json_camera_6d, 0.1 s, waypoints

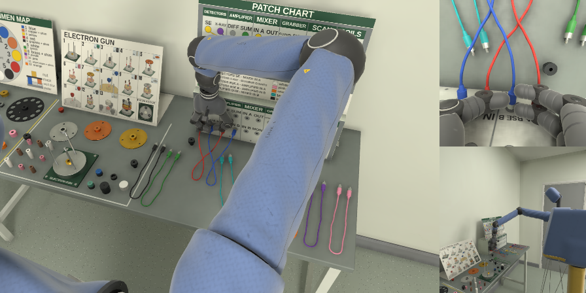R -28 -66 1290, 3 57 82, -96 -20 18, 5, tips 0 -16 159, 15 11 160, -15 13 160. Base. Camera 1843, 0 -66 -75
{"arm": {"position": [-0.028, -0.066, 1.290], "rotation": [-0.262, 0.795, -0.547, -0.965, -0.197, 0.175], "gripper": 0.005, "thumb": [0.000, -0.016, 0.159], "index": [0.015, 0.011, 0.160], "middle": [-0.015, 0.013, 0.160]}, "base": [0.000, 0.000, 0.000]}

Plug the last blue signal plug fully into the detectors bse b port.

{"arm": {"position": [-0.028, -0.066, 1.290], "rotation": [-0.270, 0.816, -0.511, -0.962, -0.206, 0.178], "gripper": 0.007, "thumb": [0.000, -0.018, 0.159], "index": [0.015, 0.013, 0.160], "middle": [-0.015, 0.015, 0.160]}, "base": [0.000, 0.000, 0.000]}
